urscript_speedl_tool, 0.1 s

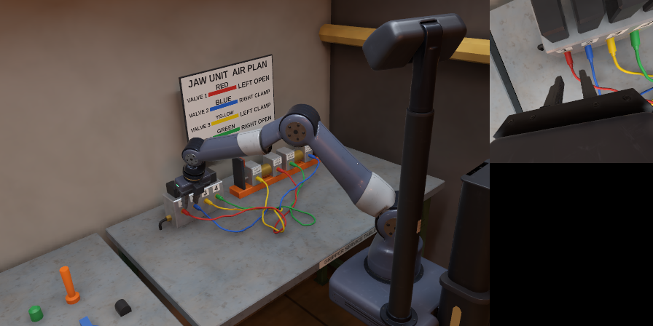R -234 749 1280, -22 94 27, 78 0 63, 32. Base. Camera 868, -3 43 90, 100 7 0

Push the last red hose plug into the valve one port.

speedl(in_tool([-0.115, -0.001, -0.163, 0.00, 0.00, 0.00]), a=5)
rq_move(182)
set_base([0.000, 0.000, 0.00])
